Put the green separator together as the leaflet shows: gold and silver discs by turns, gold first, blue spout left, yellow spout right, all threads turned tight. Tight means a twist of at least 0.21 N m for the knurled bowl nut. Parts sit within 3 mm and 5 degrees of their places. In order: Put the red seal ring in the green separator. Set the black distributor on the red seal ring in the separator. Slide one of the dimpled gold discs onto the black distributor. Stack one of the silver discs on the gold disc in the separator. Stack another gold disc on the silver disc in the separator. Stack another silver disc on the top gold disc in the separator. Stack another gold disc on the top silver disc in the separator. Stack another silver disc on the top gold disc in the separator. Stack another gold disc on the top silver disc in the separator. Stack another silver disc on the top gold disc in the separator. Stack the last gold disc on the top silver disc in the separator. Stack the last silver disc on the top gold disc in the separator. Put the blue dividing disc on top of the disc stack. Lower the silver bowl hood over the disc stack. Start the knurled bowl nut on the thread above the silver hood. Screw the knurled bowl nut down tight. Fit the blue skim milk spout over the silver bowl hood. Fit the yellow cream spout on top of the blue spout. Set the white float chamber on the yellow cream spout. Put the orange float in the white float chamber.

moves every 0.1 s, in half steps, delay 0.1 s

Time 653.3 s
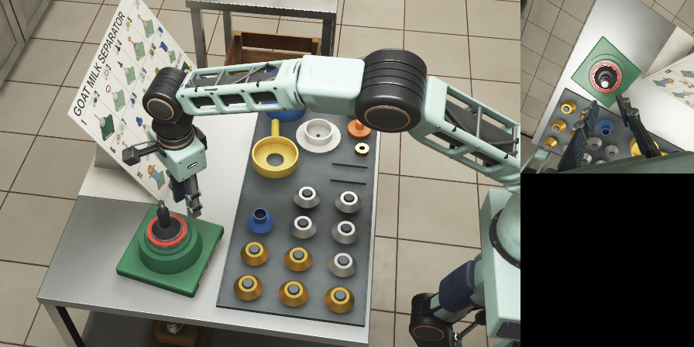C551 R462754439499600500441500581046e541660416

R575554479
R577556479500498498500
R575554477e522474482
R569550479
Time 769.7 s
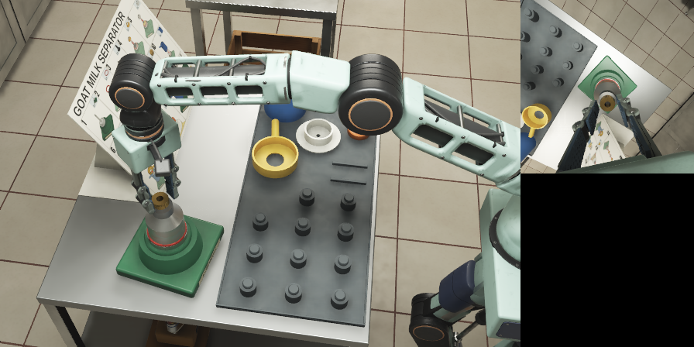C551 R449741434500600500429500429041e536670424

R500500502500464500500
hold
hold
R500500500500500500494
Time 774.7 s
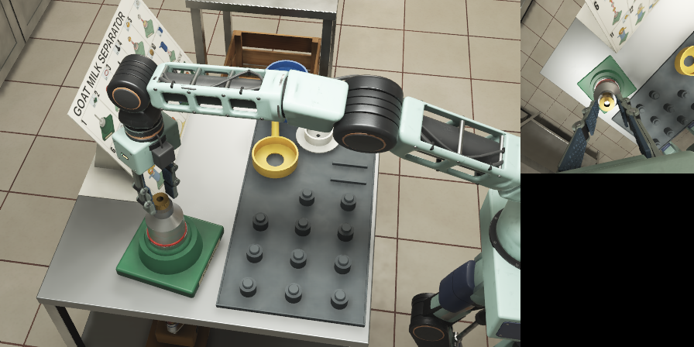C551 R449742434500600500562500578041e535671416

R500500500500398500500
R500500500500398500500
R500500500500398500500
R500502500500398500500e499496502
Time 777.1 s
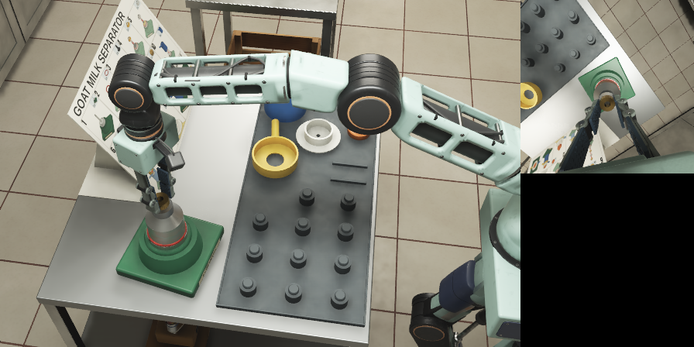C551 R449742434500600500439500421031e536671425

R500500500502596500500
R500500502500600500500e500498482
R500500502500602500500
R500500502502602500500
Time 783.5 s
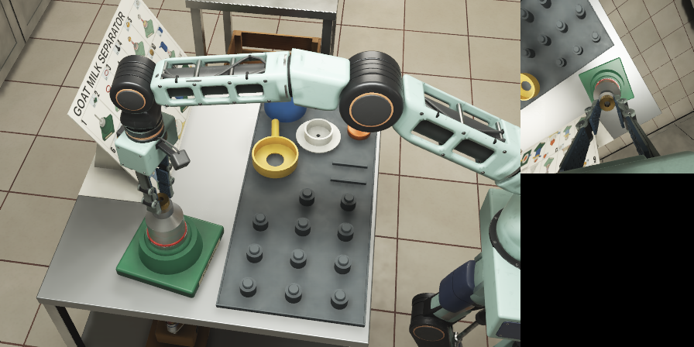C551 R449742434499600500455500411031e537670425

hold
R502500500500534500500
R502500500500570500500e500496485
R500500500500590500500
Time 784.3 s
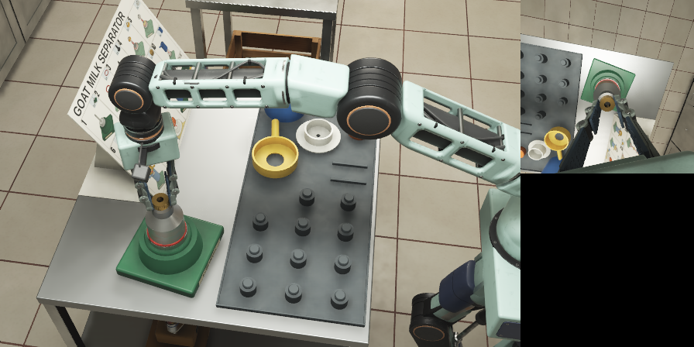C551 R449742434500600500402500482031e536670422

R500500502500600500500
R502500501500602500500
R502500501502602500500
R502500501501602498500
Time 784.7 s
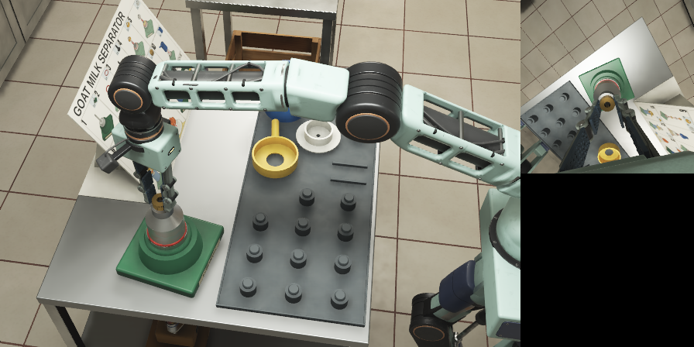C551 R449742434499600500417500556031e536670420

R502500501500600498500
R502500501500600500500
R502500501500602500500
R502500501502602500500
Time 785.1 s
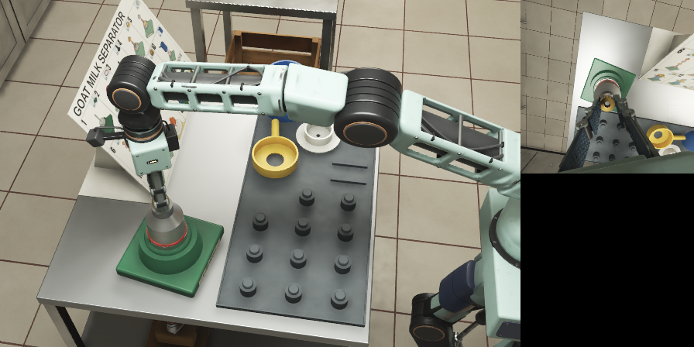C551 R448742434500600500480500598031e535671418

R502500501501600498500
R502500501500602498500
R502500501500602500500
R504500499502600500500
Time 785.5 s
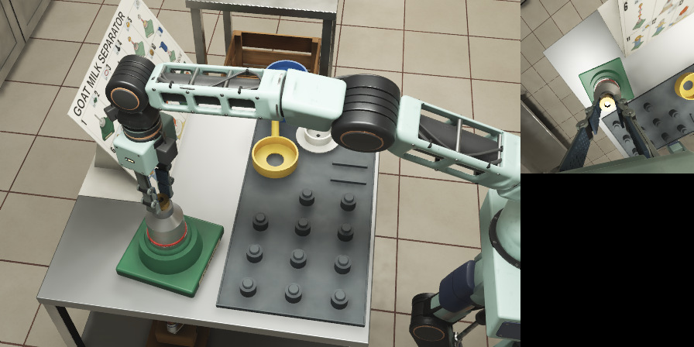C551 R448742434500600500554500584030e534672417

R502500500502602500500e500504482
R502500500500602500500
R502500500500600500500
R502500500500600500500
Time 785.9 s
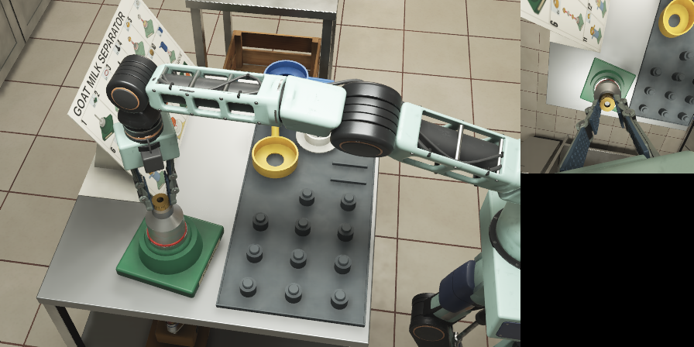C551 R449742434500600500598500522030e534673414

R502500500500600500500
R502500500500602500500
R502500500502602500500
R500500500502602500500
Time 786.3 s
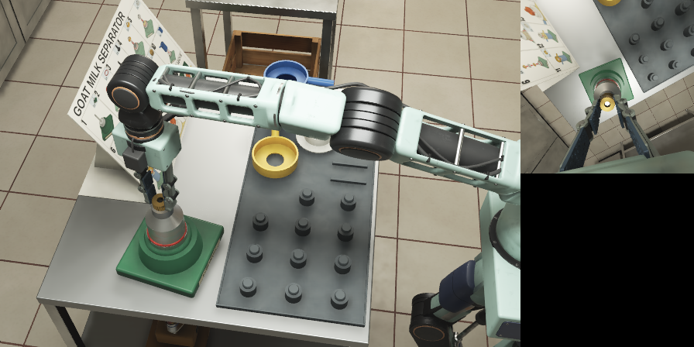C551 R449742434500600500585500448030e534673412

R500500500500600500500
R500500500500594500500
R500500500500574500510
R500500500500512500500
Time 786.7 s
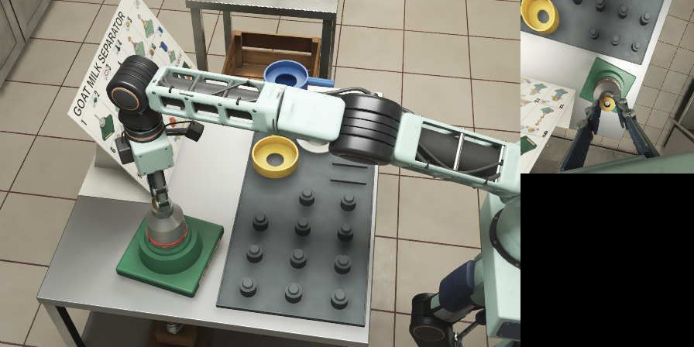C551 R449743434500600500530500405030e534674411

R500500500500448500500
R500500500500414500500
R500500500500400500500
R500500500500398500500e501500504
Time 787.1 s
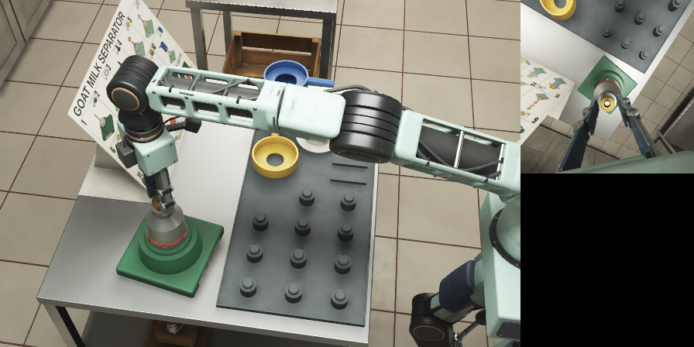C551 R449743434500600500565500424041e534674411

R500500500500398500500
R500500500500398500500
R500500502500398500500
R500500500500398500500
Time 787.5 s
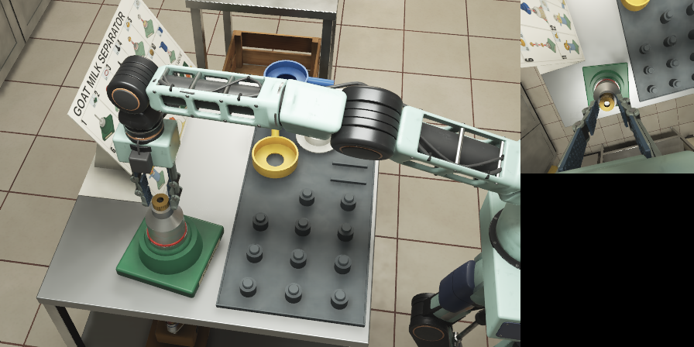C551 R449742434500600500600500492041e534673413

R500500500500398498500
R500500500500398498500
R500500500500398500500
R500498500498396500500
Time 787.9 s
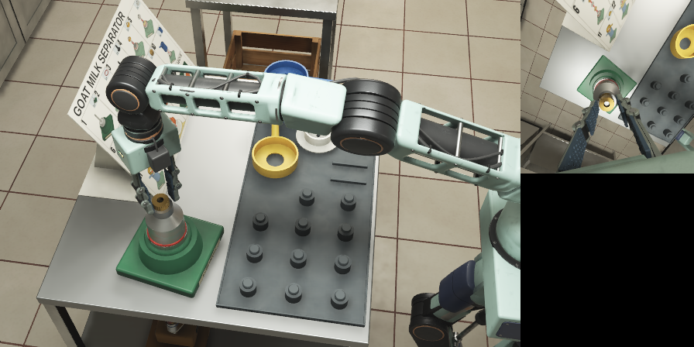C551 R449743434500600500577500564041e534673415

R500498500498396500500
R500502500500396500500
R500500500500396500500
R500500500500398500500e500498502
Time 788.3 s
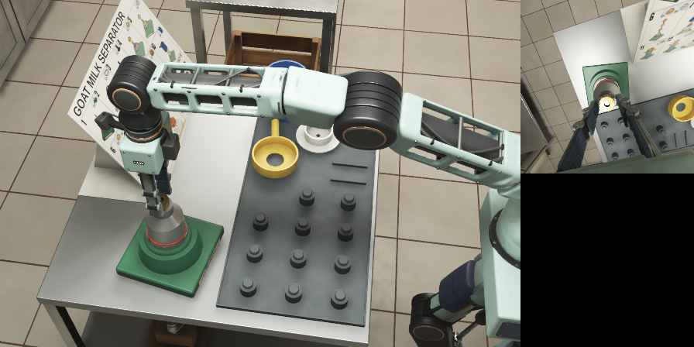C551 R449743434500600500508500600041e535671417

R500500500500400500500
R500500498500398500500
R500500500500396500500
R500500502500398500500
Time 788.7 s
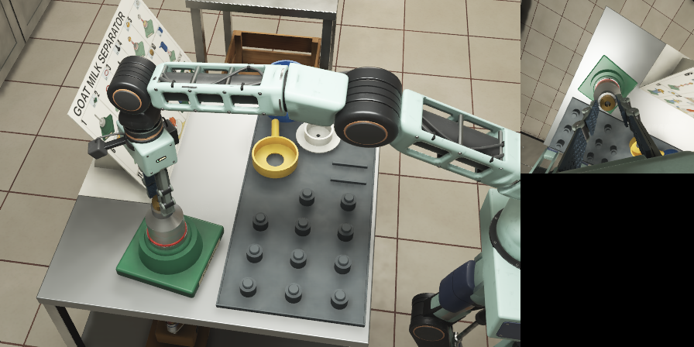C551 R449743434500600500435500576041e535671419

R500500500500398500500
R500500500500398500500
R500500500500396500500
R500500500500396500500
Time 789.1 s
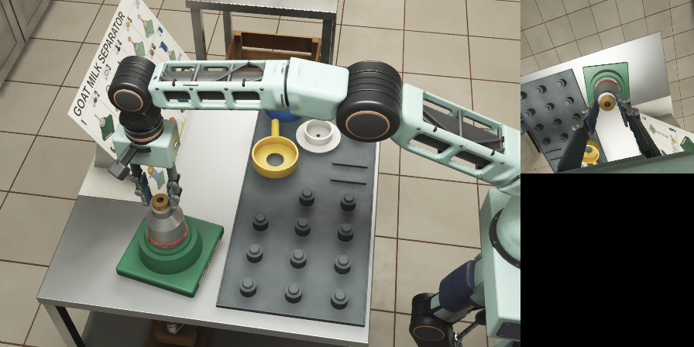C551 R449743434500600500400500509041e536670421

R500500500500398500500
R500500500500398500500
R500500500500400500460
R500500500500414500500
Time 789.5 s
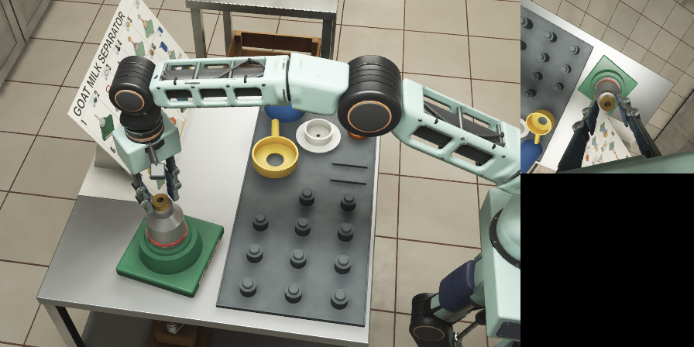C551 R449743434500600500423500436041e536670424

R500500500500434500500
R500500500500464500500
hold
hold
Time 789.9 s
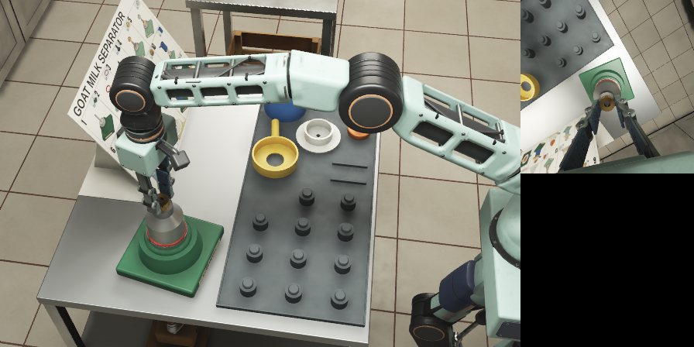C551 R449743434499600500455500411031e537670425

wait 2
R500500500500536500500
R500500500500574500500
R500500500500594500500
R500500500500602500500
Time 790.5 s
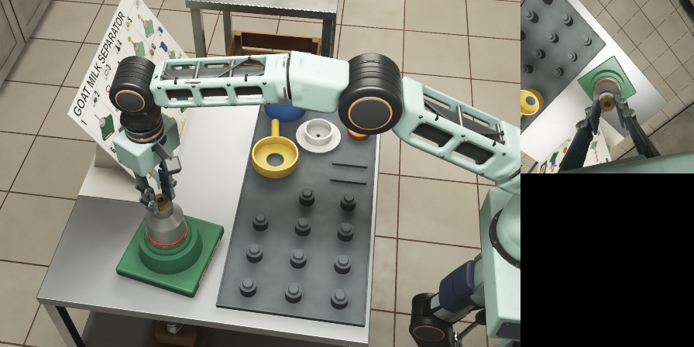C551 R449743434500600500432500427031e536670424

R500500500500606500500
R500500500500608500500e498500482
R502500501500606500500
R502500501500608500500
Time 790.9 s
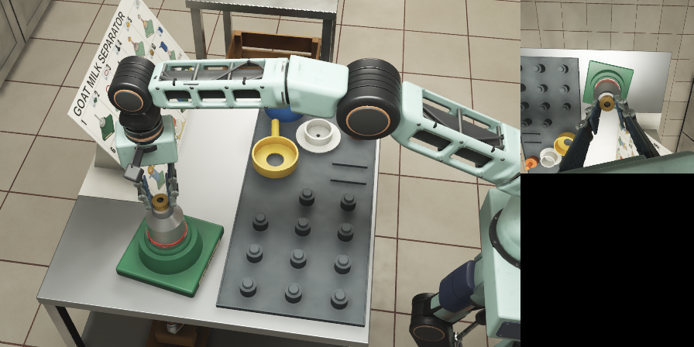C551 R449743434500600500400500497031e536670422

R502500501502610500500
R502500500502610500500
R502500501502606500500
R502500501500606500500
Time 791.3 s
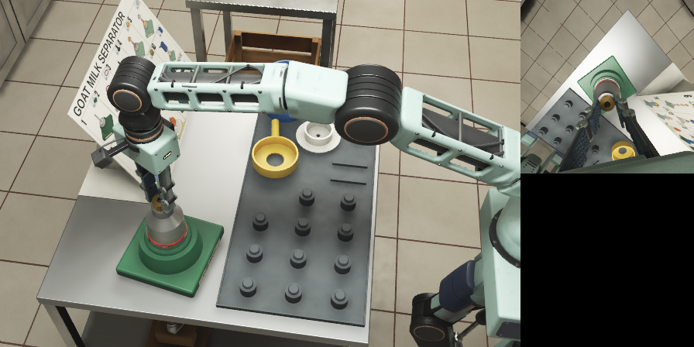C551 R449743434500600500430500572031e535671419

R502500501500606500500
R502500501502606500500
R502500500502610500500
R502500500500610500500
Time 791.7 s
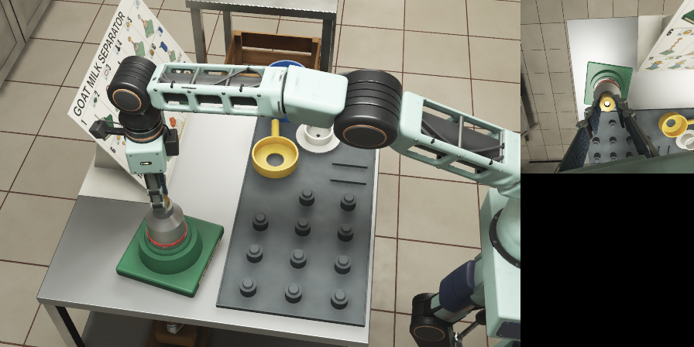C551 R449743434500600500504500600031e535671417

R502500501500606500500
R502500501500604500500
R502500500500584500500
R502500500500564500500
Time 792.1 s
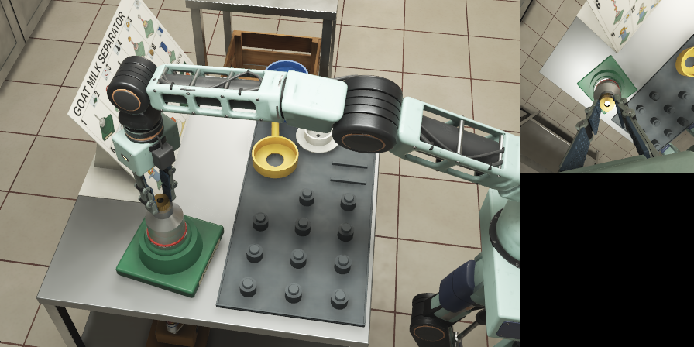C551 R449743434500600500575500566031e535671415

R502500500500554498500
R502500501500554498500
R502500501500554500500
R502500500502552500500
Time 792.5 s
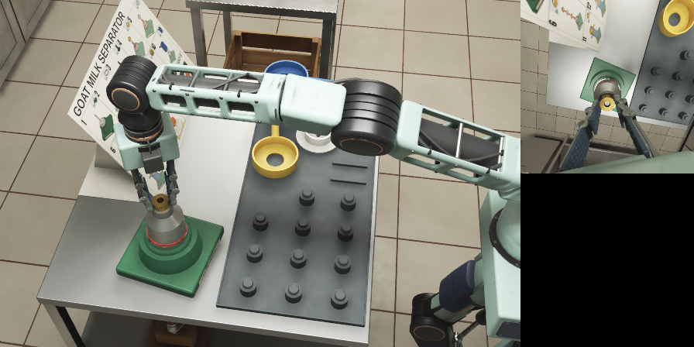C551 R449743434500600499597500526031e534672415

R502500500502552500500
R502500500500554500500
R502500501500554500500e496506491
R502500501500554500500
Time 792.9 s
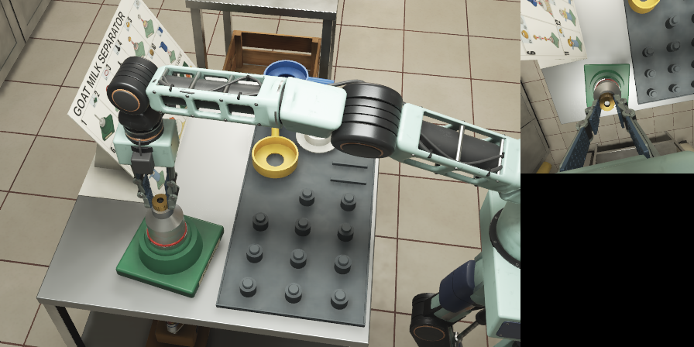C551 R449743434500600500599500485031e534672413

R502500501502552500500
R502500501501552498500
R500500500500486500500
hold
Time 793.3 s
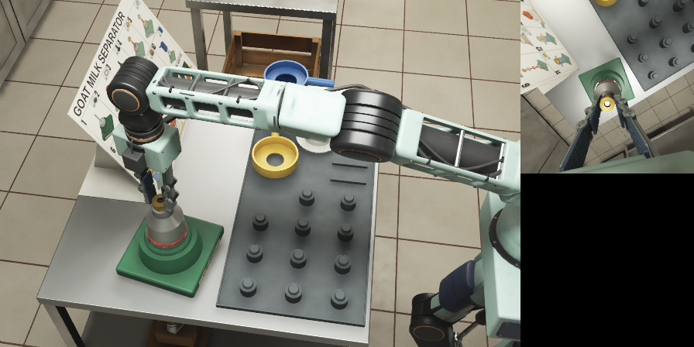C551 R449743434500600500586500449031e534673412

hold
hold
hold
R500500500500498500512
hold
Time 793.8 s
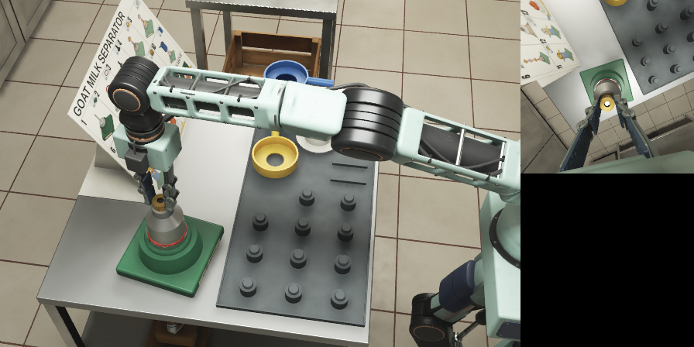C551 R449743434499600500593501463030e534673412

hold
hold
hold
hold
R513498517500494500540
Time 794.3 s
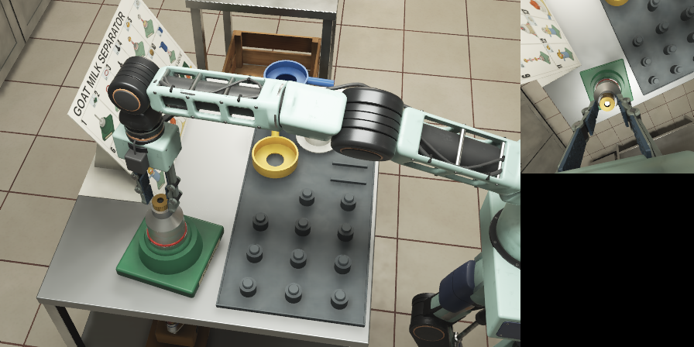C551 R449743434499600500593501463042e534673412

R525498541500486500540
R540496568498480500540
R550498586500474498540
R556498593500470500540
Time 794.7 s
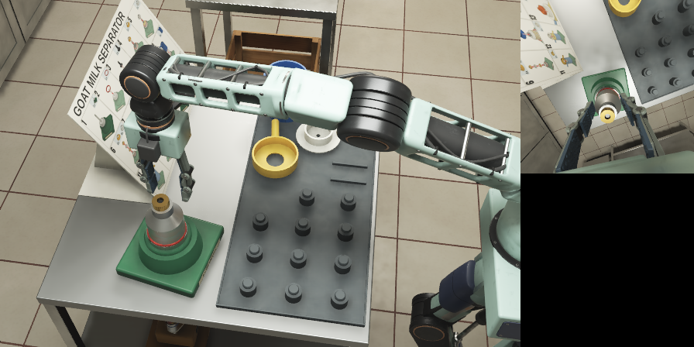C551 R454743443499600499596501472064e537667414

R557496595500468500539
R556496593500470500500
R557498595501470498500
R556498593501470498500
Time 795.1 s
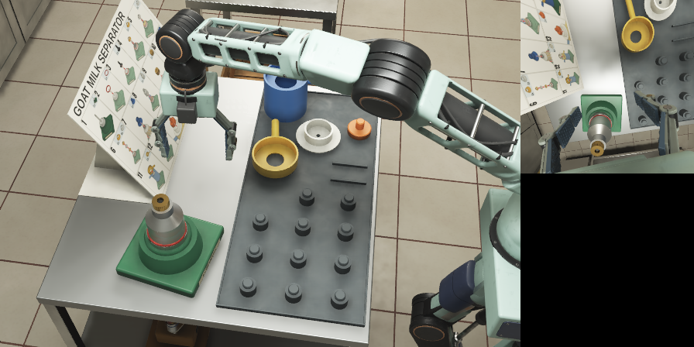C551 R466742464499600499600501495117e543659422

R554496594500470500500
R554496594500470500500e517494543
R557498595502472500500e515498542
R557500595501470498500e516500549
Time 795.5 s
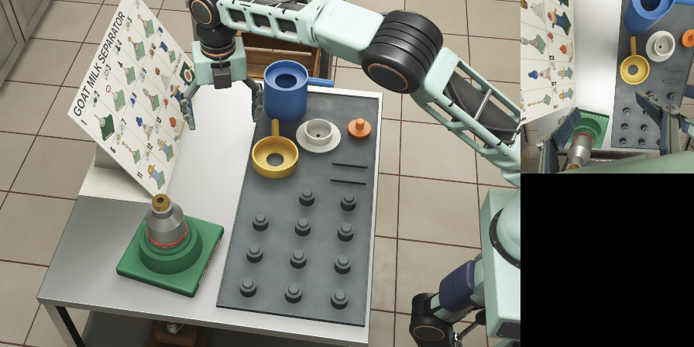C551 R478741485499600499598501519117e547656432

R557496595500470498500e517502553
R557498595500470500500
R554498594500470500500
R554500594502470500500
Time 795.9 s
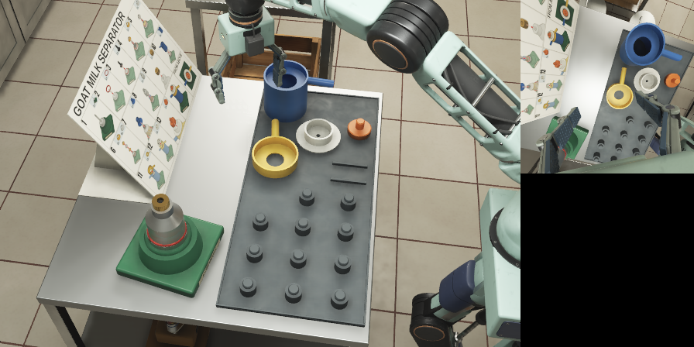C551 R491741506500600499591500541117e551657444

R554506594502470500500
R553524590500466500500
R547542583500464500500
R539558566500468500500
